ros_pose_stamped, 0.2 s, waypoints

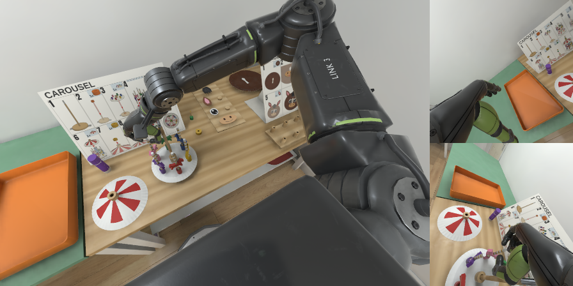R 437 12 190, 0 -2 -100, 61 79 -2, 11, tips 17 29 106, 18 66 108, 6 44 74, -10 41 66, -21 39 60. L 331 482 397, -1 0 -100, -100 0 1, 96, tips 15 12 123, 21 -106 124, 4 -106 125, -13 -107 122, -28 -104 102. Base. Head -29 54. Camera 86 -33 587, 51 -28 -81, -48 -88 0
right_pose: {position: {x: 0.4374, y: 0.0121, z: 0.1904}, orientation: {x: 0.322, y: 0.947, z: -0.010, w: 0.003}}
right_gripper: {position: 0.0112}
right_thumb: {thumb_x: 0.0171, thumb_y: 0.0285, thumb_z: 0.1061}
right_index: {index_x: 0.0177, index_y: 0.0657, index_z: 0.1078}
right_middle: {middle_x: 0.0060, middle_y: 0.0438, middle_z: 0.0742}
right_ring: {ring_x: -0.0098, ring_y: 0.0406, ring_z: 0.0658}
right_little: {little_x: -0.0213, little_y: 0.0389, little_z: 0.0595}
left_pose: {position: {x: 0.3310, y: 0.4823, z: 0.3967}, orientation: {x: 0.708, y: -0.706, z: -0.003, w: 0.003}}
left_gripper: {position: 0.0960}
left_thumb: {thumb_x: 0.0151, thumb_y: 0.0120, thumb_z: 0.1231}
left_index: {index_x: 0.0211, index_y: -0.1056, index_z: 0.1242}
left_middle: {middle_x: 0.0040, middle_y: -0.1062, middle_z: 0.1253}
left_ring: {ring_x: -0.0125, ring_y: -0.1069, ring_z: 0.1215}
left_little: {little_x: -0.0281, little_y: -0.1044, little_z: 0.1022}
base: {forward: 0.0000, left: 0.0000, turn_left: 0.000}
head: {pan: -0.499, tilt: 0.949}

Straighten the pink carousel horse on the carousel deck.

right_pose: {position: {x: 0.4512, y: 0.0142, z: 0.1944}, orientation: {x: 0.217, y: 0.976, z: -0.004, w: -0.035}}
right_gripper: {position: 0.0107}
right_thumb: {thumb_x: 0.0171, thumb_y: 0.0284, thumb_z: 0.1061}
right_index: {index_x: 0.0169, index_y: 0.0654, index_z: 0.1071}
right_middle: {middle_x: 0.0059, middle_y: 0.0435, middle_z: 0.0740}
right_ring: {ring_x: -0.0098, ring_y: 0.0405, ring_z: 0.0652}
right_little: {little_x: -0.0205, little_y: 0.0390, little_z: 0.0587}
left_pose: {position: {x: 0.3306, y: 0.4828, z: 0.3967}, orientation: {x: 0.708, y: -0.706, z: 0.001, w: 0.001}}
base: {forward: -0.0002, left: 0.0000, turn_left: 0.000}
head: {pan: -0.497, tilt: 0.949}
